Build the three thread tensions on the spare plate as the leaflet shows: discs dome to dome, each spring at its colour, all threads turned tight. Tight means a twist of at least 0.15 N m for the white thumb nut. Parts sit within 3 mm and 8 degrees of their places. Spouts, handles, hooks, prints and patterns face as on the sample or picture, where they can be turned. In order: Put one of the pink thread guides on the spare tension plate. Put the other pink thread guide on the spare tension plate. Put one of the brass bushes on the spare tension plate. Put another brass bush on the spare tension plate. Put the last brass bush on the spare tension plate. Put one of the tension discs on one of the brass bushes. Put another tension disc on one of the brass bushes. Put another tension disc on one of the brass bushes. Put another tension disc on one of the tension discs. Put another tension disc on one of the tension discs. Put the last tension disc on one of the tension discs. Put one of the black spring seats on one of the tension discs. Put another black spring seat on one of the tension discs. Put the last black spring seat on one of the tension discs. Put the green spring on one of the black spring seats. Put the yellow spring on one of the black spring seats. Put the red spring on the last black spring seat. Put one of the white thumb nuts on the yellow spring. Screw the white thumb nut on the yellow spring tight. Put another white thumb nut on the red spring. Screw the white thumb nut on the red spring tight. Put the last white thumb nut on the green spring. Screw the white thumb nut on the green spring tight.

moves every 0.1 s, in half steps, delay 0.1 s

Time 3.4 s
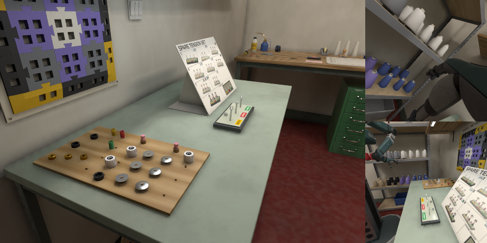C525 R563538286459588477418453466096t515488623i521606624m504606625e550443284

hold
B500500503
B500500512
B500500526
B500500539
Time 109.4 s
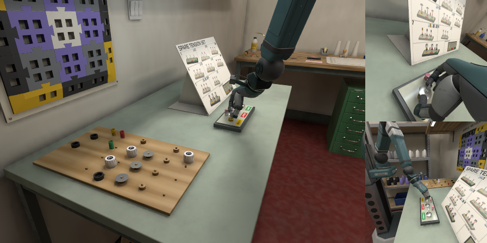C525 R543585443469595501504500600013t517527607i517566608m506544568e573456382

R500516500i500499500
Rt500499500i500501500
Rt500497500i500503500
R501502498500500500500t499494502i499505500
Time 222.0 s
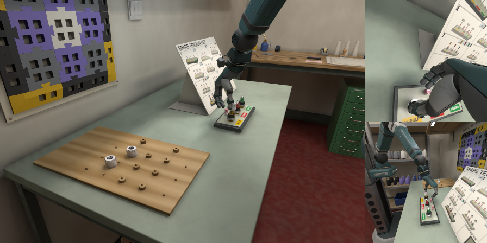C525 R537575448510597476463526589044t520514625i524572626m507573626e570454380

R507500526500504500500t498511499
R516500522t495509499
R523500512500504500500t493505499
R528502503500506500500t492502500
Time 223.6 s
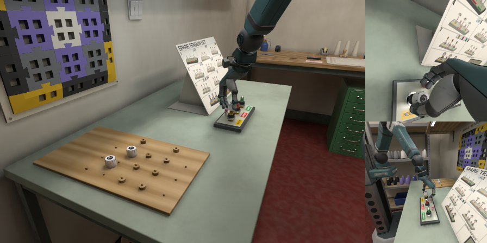C525 R542575446510597476465526590044t518514625i524572626m507573626e572452379

Rt502510499
Rt501511499
Rt500511499
R489498503500498500500t499512499
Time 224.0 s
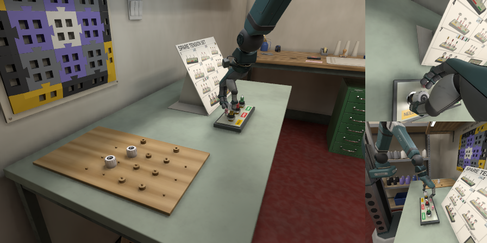C525 R542575446510597476465526590042t519516625i524572626m507573626e572452379

R478498504500496500500t498513498
R473500513t498514498
R477500522502498501500t498514498
R489500526t496514498
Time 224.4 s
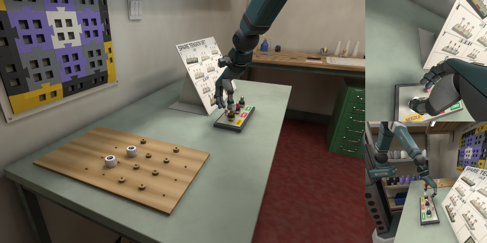C525 R537575448510597476463526589035t520522624i524572626m507573626e570454379

R499500527500500500500t495510498
R509500523500502500500t494504499
R516500517500504500500t497495501
R522500509500506500500t500491502
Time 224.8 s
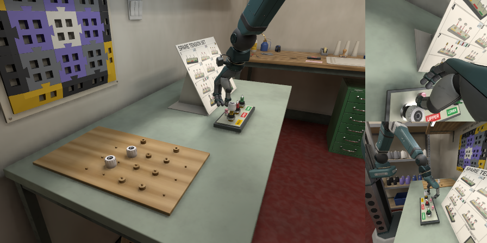C525 R539575453510597476465526590027t514530623i524572626m507573626e571456381

R526500502
R525500491500504500500t501494501
R521502482t499492501
R512502472t499489501
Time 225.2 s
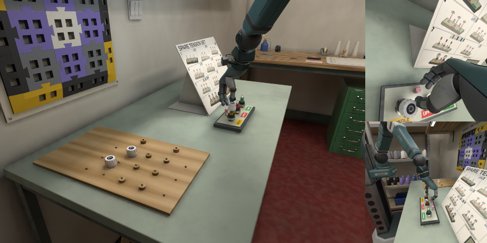C525 R544575452509597476467526591028t514530623i524572626m507573626e573454381

R502502470500498500500t501487502
R491502470500496500500t504486502
R482502475500494500500t508487502
R473500486t511493501
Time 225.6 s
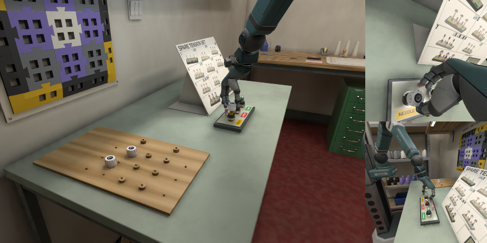C525 R543575447510597476465526590043t510514625i524572626m507573626e572453379

R471498499500496500500t510500500
R475500509t507504500
R478500516500496500500t503506499
R474500511500496500500t500508499
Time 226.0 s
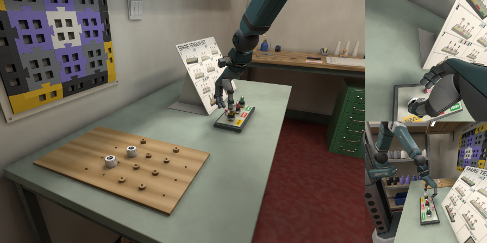C525 R537575448510597476463526589044t520514625i524572626m507573626e570454379

R471500499500496500500t498508499
R487500482500496500500t497505500
R507500470t496502500
R523498469500502500500
